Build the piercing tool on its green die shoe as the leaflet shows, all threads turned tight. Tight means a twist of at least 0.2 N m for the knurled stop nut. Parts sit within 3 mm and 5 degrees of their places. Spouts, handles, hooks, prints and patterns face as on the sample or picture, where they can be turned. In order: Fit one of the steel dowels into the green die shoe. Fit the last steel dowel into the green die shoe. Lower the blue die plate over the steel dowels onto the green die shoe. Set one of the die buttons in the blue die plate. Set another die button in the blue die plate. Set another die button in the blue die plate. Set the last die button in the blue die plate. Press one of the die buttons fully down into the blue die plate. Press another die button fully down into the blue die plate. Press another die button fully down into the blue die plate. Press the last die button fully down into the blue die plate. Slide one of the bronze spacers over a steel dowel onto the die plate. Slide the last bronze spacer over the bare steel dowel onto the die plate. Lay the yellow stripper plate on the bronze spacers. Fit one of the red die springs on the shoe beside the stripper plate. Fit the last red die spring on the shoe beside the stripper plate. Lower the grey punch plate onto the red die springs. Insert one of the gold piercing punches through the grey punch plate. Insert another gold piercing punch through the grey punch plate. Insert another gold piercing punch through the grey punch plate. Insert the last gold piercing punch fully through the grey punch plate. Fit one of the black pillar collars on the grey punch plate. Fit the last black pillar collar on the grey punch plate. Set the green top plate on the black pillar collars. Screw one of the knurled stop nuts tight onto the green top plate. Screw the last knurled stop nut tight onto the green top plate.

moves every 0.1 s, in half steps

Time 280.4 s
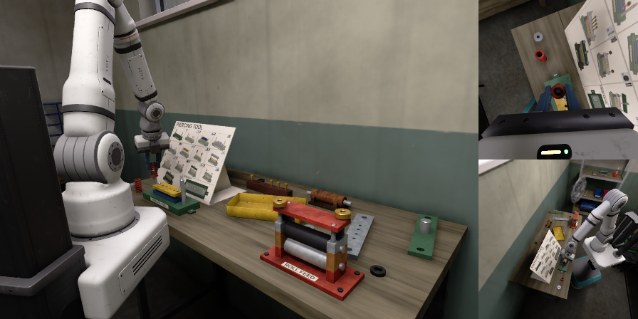C515 R418571513483593532588500548026e422439441

R501556496
R501556496
R501546496
R501534496
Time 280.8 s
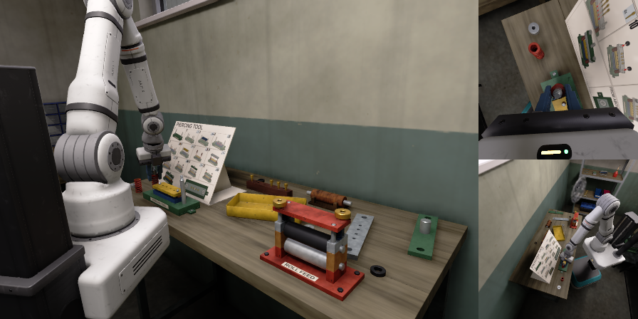C515 R418581513483593531588500548026e423443452

R501522496
R501514496
R501508496
hold
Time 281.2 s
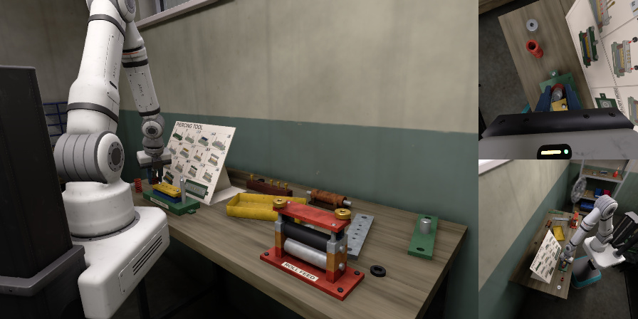C515 R418584513483593531588500548026e424445455

hold
R500498500500500500500
hold
hold
hold
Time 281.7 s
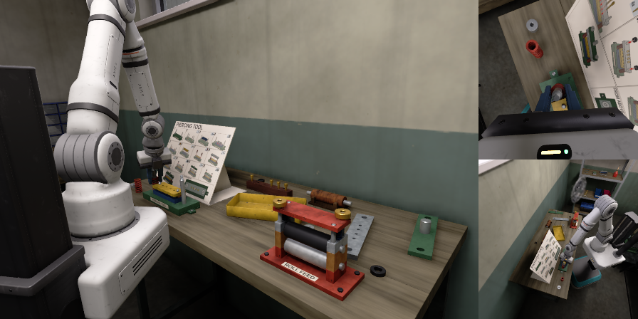C515 R418584513483594531588500548026e423445455

R501500499500500500513
R500500497
R501502496
hold
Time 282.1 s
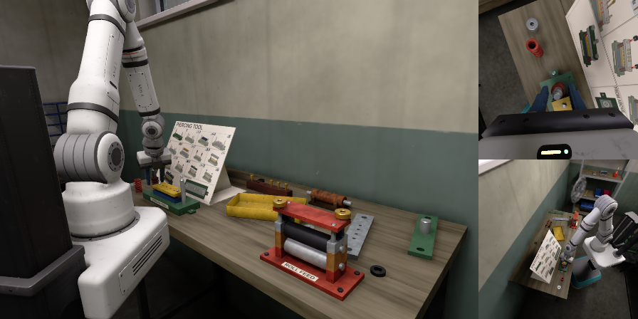C515 R418584513483593531588500548039e424445455

hold
hold
R500498500
R500484500
R500464500
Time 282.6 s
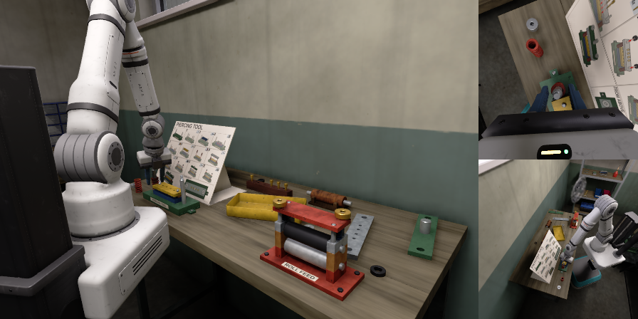C515 R418583513483594531588500548039e423444454

R499440499
R499420499
R494418503497494497500
R489430506493484496500
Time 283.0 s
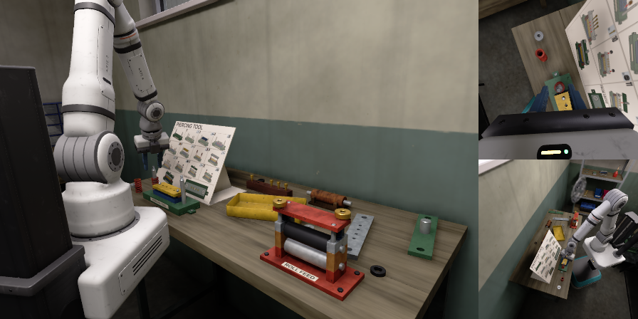C515 R418568513483594531587500550039e421438439

R478450515491474495500
R470468521490468493500
R467484524488466492500
R466496525490466490500
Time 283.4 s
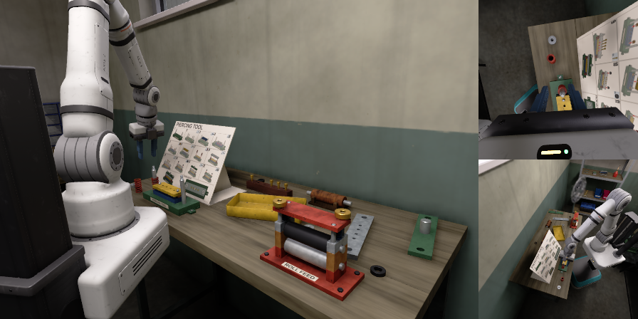C515 R412560516482596520574500567039e419438439

R466508525490466490500
R467516524491466489500
R468522522493466490500
R471526519493464490500
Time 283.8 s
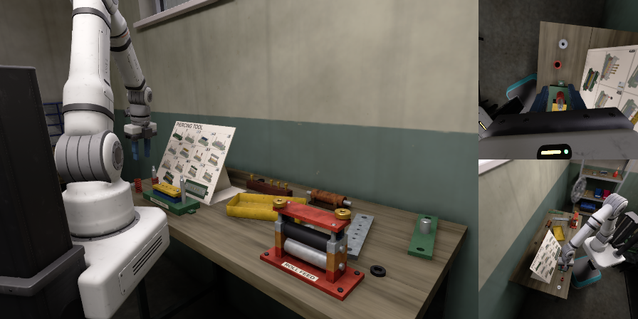C515 R405563522487599509555500584039e416442448

R474532519494464489500
R477536519495466487500
R478540518495466487500
R479540516497466489500
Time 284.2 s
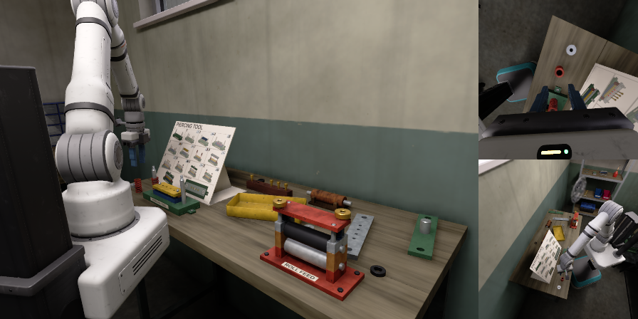C515 R399570526494600502531500595039e411447458

R482538516498472490500
R485532513498480493500
R490520507498490496500
R496508502
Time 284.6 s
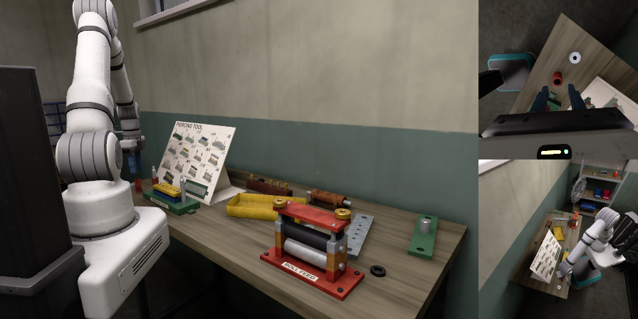C515 R396577528500600499515501599039e408452465

hold
hold
R499516499
R497534497
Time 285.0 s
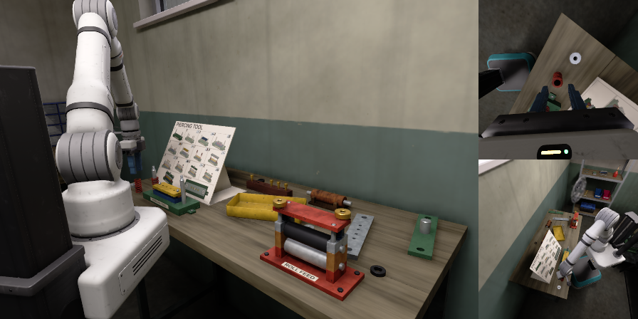C515 R396578528500600500516500599039e407452466

R497546497
R500546497
R500536497
R500524500
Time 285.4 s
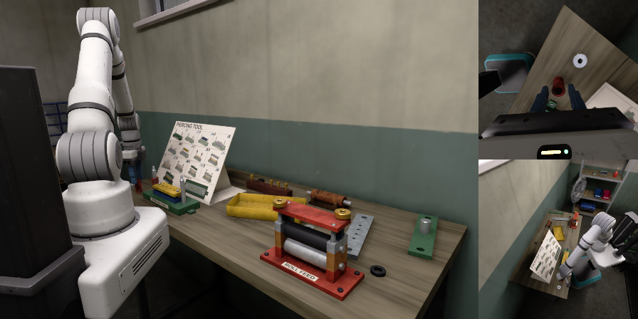C515 R396588528500600499516501599039e406456471

R500512500
hold
hold
hold
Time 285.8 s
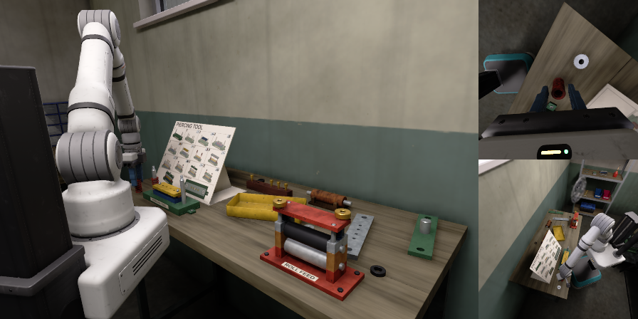C515 R396589528500600500516500599039e406457472

R500500500501500501461
hold
hold
hold
